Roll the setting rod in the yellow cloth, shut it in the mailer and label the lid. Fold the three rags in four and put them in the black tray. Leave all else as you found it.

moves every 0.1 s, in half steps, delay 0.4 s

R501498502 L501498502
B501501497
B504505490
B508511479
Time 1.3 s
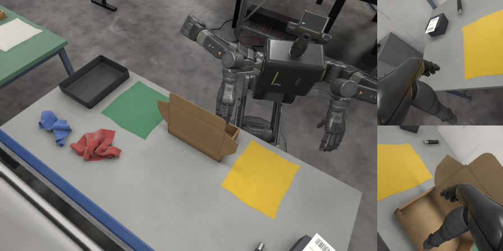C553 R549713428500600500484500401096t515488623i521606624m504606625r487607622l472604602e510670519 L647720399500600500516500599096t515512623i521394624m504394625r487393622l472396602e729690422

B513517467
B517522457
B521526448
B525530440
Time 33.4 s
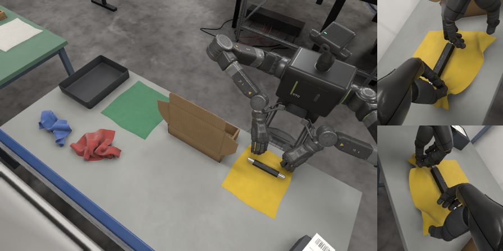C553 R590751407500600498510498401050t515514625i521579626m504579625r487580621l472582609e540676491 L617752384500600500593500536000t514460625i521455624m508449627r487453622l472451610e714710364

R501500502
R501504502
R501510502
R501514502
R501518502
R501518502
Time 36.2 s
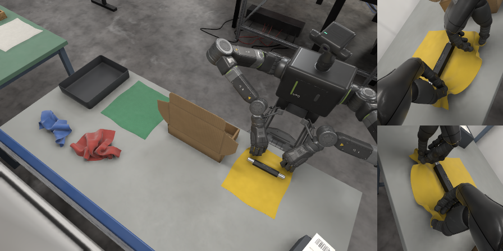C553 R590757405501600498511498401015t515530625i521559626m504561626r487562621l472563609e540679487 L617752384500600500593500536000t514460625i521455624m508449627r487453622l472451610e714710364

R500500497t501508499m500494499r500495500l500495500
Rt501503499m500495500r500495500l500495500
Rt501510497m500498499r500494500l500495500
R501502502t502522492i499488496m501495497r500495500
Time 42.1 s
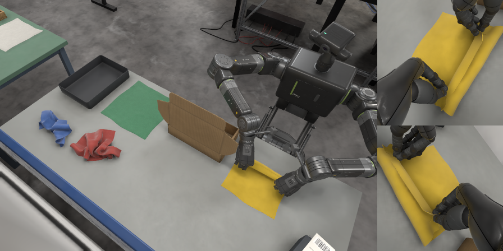C553 R572752383510598514491515402000t514539625i522550626m503550626r487547622l472549609e541690474 L606752360521593531586468539000t514460625i521454624m508449627r487453622l472451610e695709364

R501508502 L503510500
L504508502
hold
hold
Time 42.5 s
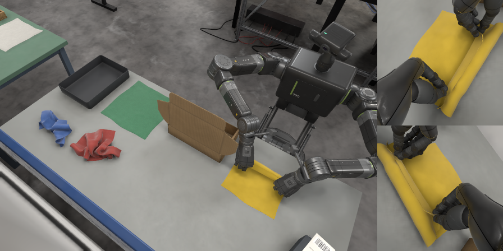C553 R572755383510598514491515402000t514539625i522550626m503550626r487547622l472549609e541691473 L606754360521593531586468539000t513459625i521454624m508448627r487453622l472451610e695710364

Rt505535483m502491495 Lt506467483i498515492
Rt504524489i498490496m501497497r500505501l499504501 L501504502t504477489i499506497m496507494r500495500l499496500
R500498500498500501500t502504497i499504499m501509499r500510500l499512501 L500504500t502498498i500492501m496496498r500490500l499487501
R500496497t501489500i499514500m500512500r500521502l499519501e499512496 L500504500t502514500i501481502m497488498r500478502l499479501
R500496497t501485500i500516500m501512499r500515500l500515500 L500500500t502518501i501481501m499488499r500484501l500485500
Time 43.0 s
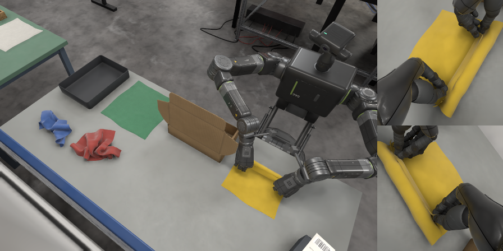C553 R572756383510598514491515402000t514540625i522550626m503550626r487547622l472549609e541691473 L606755360520593531586468539000t513459625i521454624m508448627r487453622l472451610e695711364

R500496497t501483501i500516499m500511501r500510499l501507499 L497496500500500500500t502515501i500487500m499489499r500490499l501494499
R500494497498500501500t500492500i500507500m500506500r500503498l501504499e500508494 L497496500i499494499m499495499r500496499l501498499
R502496496t500496500i500501500l501502499e499514496 L496496501i499498500m500498500
R502498499r500501500 Lt500502500
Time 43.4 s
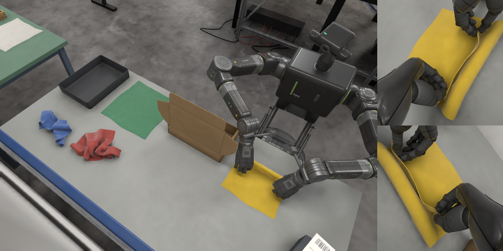C553 R572756383510599514491515402007t515537624i521558625m504559625r487561623l471563610e541692473 L606756360521593531586467539006t514463624i522443626m505441625r487438623l471435611e695711364

Ri500498500
R501496502498500501500t500501500 Lt500501500
Lt500499500
Lt500499500
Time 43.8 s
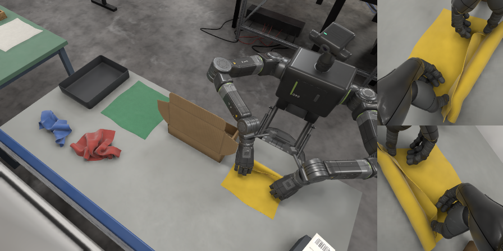C553 R572756382509599514491514401027t515525624i521568626m504567625r487567621l472569609e541694473 L605755359521593531586467539025t515473624i521433625m504433625r487433622l472431610e694711365

Rt500501500
hold
R501492502 L501492502498500501500
R501484502498500501500 L501484502497500503500
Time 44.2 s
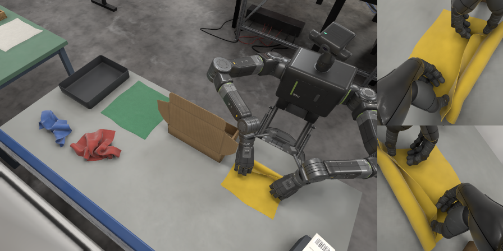C553 R572755382509599513491514401026t515526624i521567625m504567625r487567621l472569609e541694473 L605755359521593531586467539026t515473624i521433625m504433626r487432622l472431610e694711365

R501472502495500504500e504476505 L501474502494500505500
R503466503493500504500e504472507 L503468503492500506500
R504464505494498502500e505468509 L504466505490500506500
R505464512495496504500e505466512 L508466509488500507500
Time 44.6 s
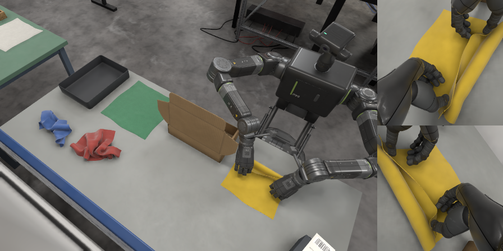C553 R572755382509599513491514401025t515527624i521567625m504567625r487567621l472569609e541694473 L605754359521593531586468539025t515473624i521433625m504433626r487432622l472431610e694710365

R510462531495494504500e499466530 L515466521485500510500e512492498
R517466551496492501500 L527466535482500513500e547482497
R518472556496492501500 L529472538483500511500
R515480545 L524480532488500507500
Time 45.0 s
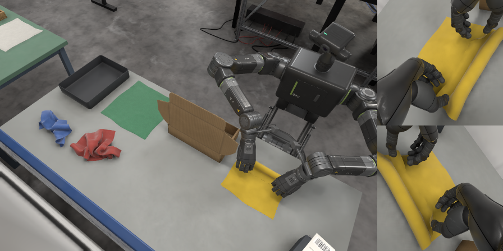C553 R572748382506599509491509401025t515527624i521567625m504567625r487567621l472569609e541688475 L605748359517595525587474541025t515473624i521433625m504433626r487432622l472431610e696708364

R508486525 L511488517494500505500
R503496510500498500500 L505496506
hold
hold
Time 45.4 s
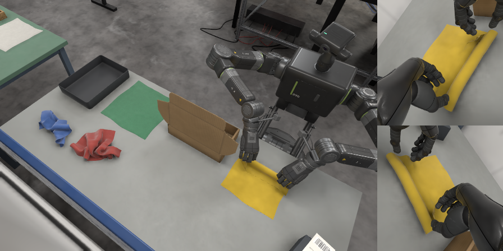C553 R575742391504600506496506400025t515527624i521567625m504567625r487567621l472569609e540683483 L610743365509599513589486543025t515473624i521433625m504433626r487432622l472431610e704704364

hold
hold
hold
hold
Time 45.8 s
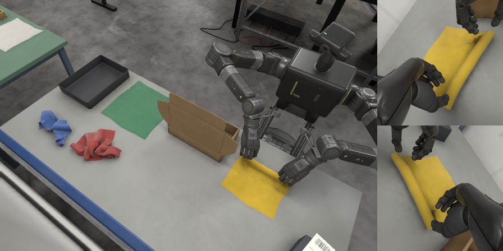C553 R576741393504600505497506400025t515527624i521567625m504567625r487567621l472569609e539683486 L611742366508599511589488544025t515473624i521433625m504433626r487432622l472431610e707704364

hold
Lt504498501i500496501
Lt528486497i501478501m500488503r500495501l500499500
Lt547467485i503450491m499458503r498473502l497489499
Lt547449468i505438479m500429487r496445493l493476496
Lt522441457i504449474m500432476r496434478l489459485
Lt497452462m501458478r497454478l491461481
Lt486471477i501488489m501485488r499478485l495474483
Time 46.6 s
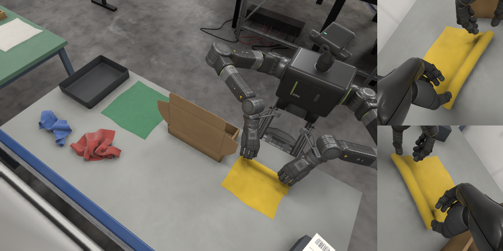C553 R576741393504600505497506400025t515527624i521567625m504567625r487567621l472569609e539682486 L611742367508599511589488543029t531467624i522421627m504426628r487430622l472430610e707704364

Lt492490493i501494494m500493493r499491491l499489491
Lt494496499m500495495r500494494l499493493
R498490504 L502496506498498501500
R493478514498498501500 L503496513495494504500t497498499
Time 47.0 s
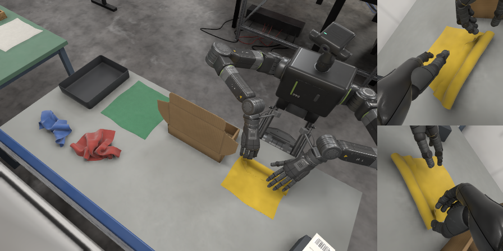C553 R576741393504600505497506400025t515527624i521567625m504567625r487567621l472569609e539682486 L611742367508599511589488543032t564403579i526361602m504352608r483362604l461387595e707704364

R485462523497496503500 L501498523489488509500t501500499
R479450534497494503500 L501498533485482513500t501500499
R475444539497492503500 L498498541484480516500
R472446539496492501500 L496498542484478516500t499499500
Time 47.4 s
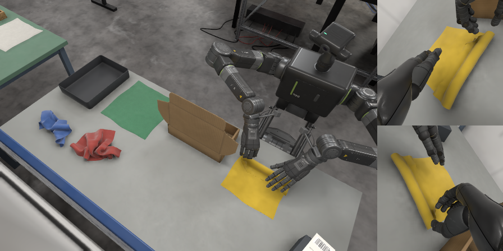C553 R575740394504600505497506400025t515527624i521567625m504567625r487567621l472569609e539682486 L611742367507599511589489544030t556397575i527357597m504347602r482355597l460377586e707704364

R473454536494492502500 L495500541483478514500
R473464533495492504500 L494498542482478515500
R473470533497492503500 L492502543482480515500t501500500
R473476533498490501500 L492512543483480514500t499500500e453500503
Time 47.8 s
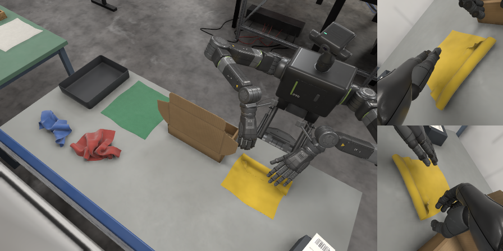C553 R570730400502600503502503400025t515527624i521567625m504567625r487567621l472569609e538681494 L610742373497600501583502556030t557397574i527357597m504347602r483355597l460377585e708704364

R470480533500490500500e491522533 L490526545484480516500t499500500
R472484532500490500500 L488542544483480514500t498499500
R470488530500490500500 L485560547483482514500t500499500
R470488530501490502500 L485572547483482514500
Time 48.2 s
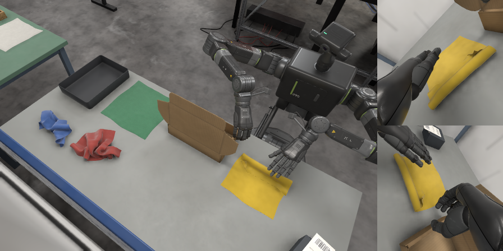C553 R564723407500600500508500400025t515527624i521567625m504567625r487567621l472569609e537681504 L608742381487598487572519567030t557396574i527357597m504347602r483355597l460377585e702704364

R475490526501492502500 L486570543485482513500e418554524
R483494520500494500500 L489558533488486510500e432544525
R489496512500496500500 L494536521492492506500t499500500
L499516508497496503500
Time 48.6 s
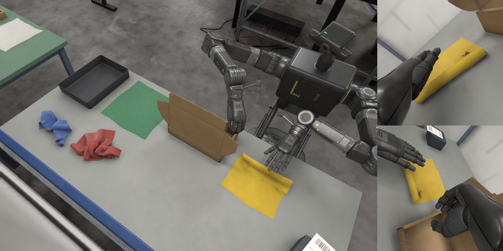C553 R558721413500600499515499401025t515527624i521567625m504567625r487567621l472569609e535685511 L604752390479594473559534573029t556396574i527357597m504347602r483355597l460377585e689708366

hold
hold
hold
hold
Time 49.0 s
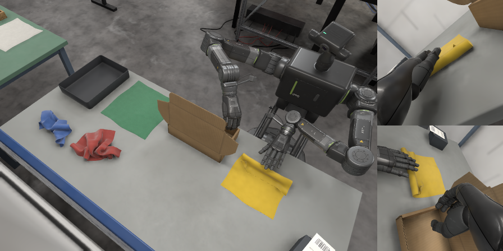C553 R554720417500600500519500402025t515527624i521567625m504567625r487567621l472569609e535687515 L602763396476590464550543575029t556396574i527357597m504347602r483355597l460377585e675718370

hold
L502498499
hold
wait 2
L503500500
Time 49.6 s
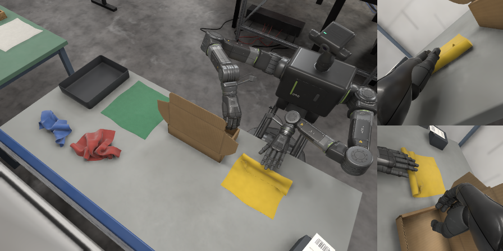C553 R554720417500600500519500402025t515527624i521567625m504567625r487567621l472569609e535687515 L602763396476590464550543575030t555396574i527357597m504347602r483355597l460377585e674719371

L503504500
L503508500
L503510500
L503512500
L501512502
L501510502
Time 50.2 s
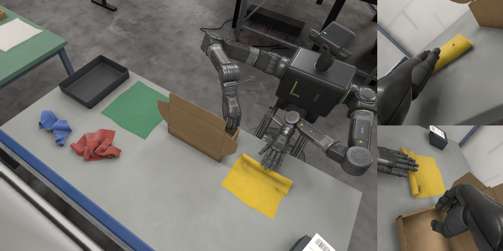C553 R554720417500600500519500402025t515527624i521567625m504567625r487567621l472569609e535687515 L602764395476590464550543575030t555396574i527357597m504347602r483355597l460377585e675719371

L503506500
L503502500
hold
hold
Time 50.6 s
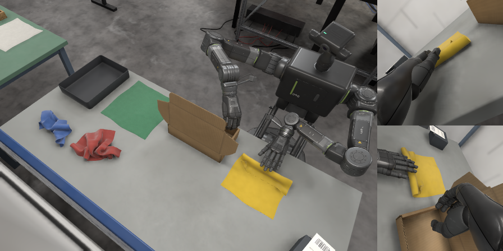C553 R554720417500600500519500402025t515527624i521567625m504567625r487567621l472569609e535687515 L602766395476590464550543575030t555396574i527357597m504347602r483355597l460377585e675721371

hold
L503500500
L502502499
L500504497
L499504496
L498502491
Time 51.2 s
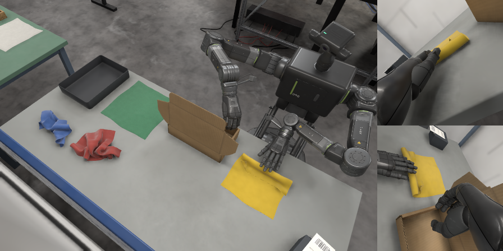C553 R554720417500600500519500402025t515527624i521567625m504567625r487567621l472569609e535687515 L602767395476590464550543575030t555396574i527357597m504347602r483355597l460377585e675721371

L495500488r500501501
L494500487
L493500488e502492499
L493498488i499501501
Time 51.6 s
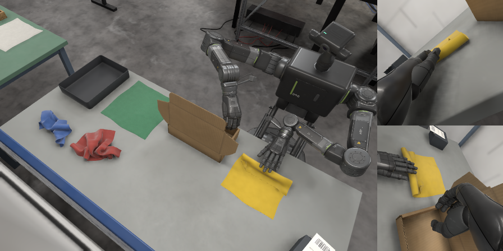C553 R554720417500600500519500402025t515527624i521567625m504567625r487567621l472569609e535687515 L601768395476590464550544575030t555396574i527356596m504347602r483355597l460377585e675722371

L493498488
L494498487
L494498487
L494498487i501500500l500501500
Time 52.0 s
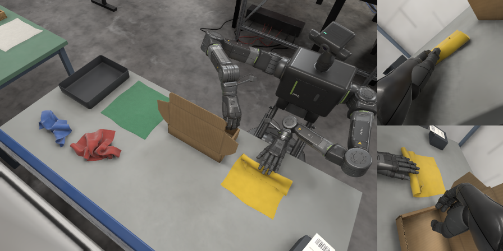C553 R554720417500600500519500402025t515527624i521567625m504567625r487567621l472569609e535687515 L600769392476590464550544575030t555396574i527356596m504347602r483355598l460377585e676721370

L494500490
L494500487
L495500488
L498498491
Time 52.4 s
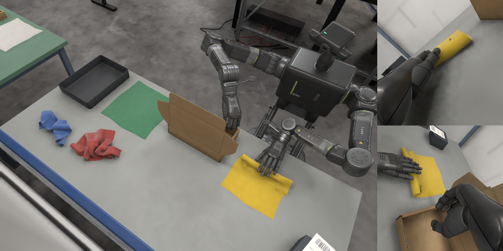C553 R554720417500600500519500402025t515527624i521567625m504567625r487567621l472569609e535687515 L598769390476590464550543575030t555396574i526357597m504347602r483355598l460377585e676721370

L500498497t500500501
hold
hold
hold
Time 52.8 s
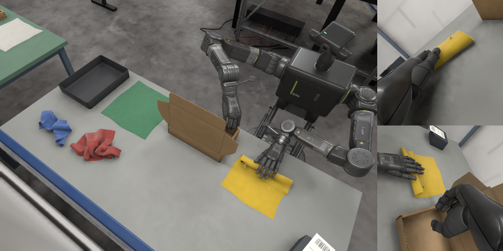C553 R554720417500600500519500402025t515527624i521567625m504567625r487567621l472569609e535687515 L596769387476590464550544575029t556396574i527357597m504347602r483355598l460378585e677720370

L501488502t500501501
L503478503e499484498
L504472502498504501500e505478496
L507474505498510501500t500499500
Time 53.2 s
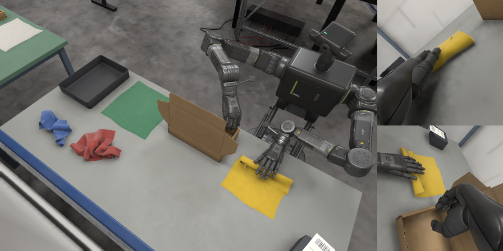C553 R554720417500600500519500402025t515527624i521567625m504567625r487567621l472569609e535687515 L596769387476590464550544575029t556396574i527357597m504347602r483355598l460378585e677720370

L509482505498518501500
L511490504498524504500
L514496504498528504500
L518496506498530504500t498499500e552486485
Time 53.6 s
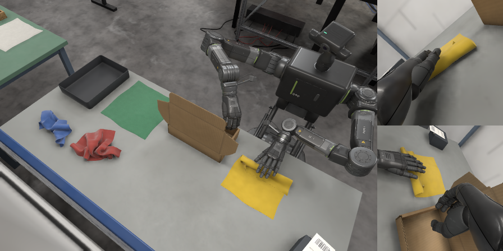C553 R554720417500600500519500402025t515527624i521567625m504567625r487567621l472569609e535687515 L596765387475590464551544574030t556397575i527357597m504347602r483355598l460378585e677718370

L522496508497530503500t500499500e555482485
L525496508497530503500t499499500
L525496508498530504500t501500500
L525498508498530504500t499500500
